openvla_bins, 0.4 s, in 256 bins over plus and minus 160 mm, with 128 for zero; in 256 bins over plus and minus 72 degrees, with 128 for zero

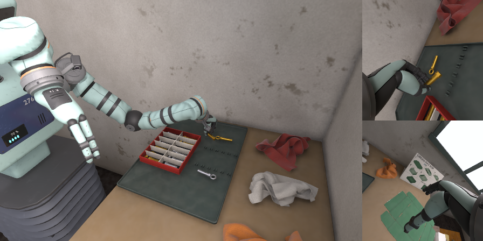R -191 44 409, 4 83 55, 68 38 -62, 81, tips 13 -10 103, 18 89 104, 3 90 105. L 120 53 920, -5 76 64, -73 42 -55, 6, tips 12 -28 104, 20 -47 106, 5 -47 105. Camera 1439, -4 -83 -56

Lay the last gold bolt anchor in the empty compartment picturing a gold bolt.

128 128 128 128 128 128 255 128 128 128 128 128 128 128 128 128 118 130 126 135 149 147 0 128 128 128 128 128 128 128 128 128
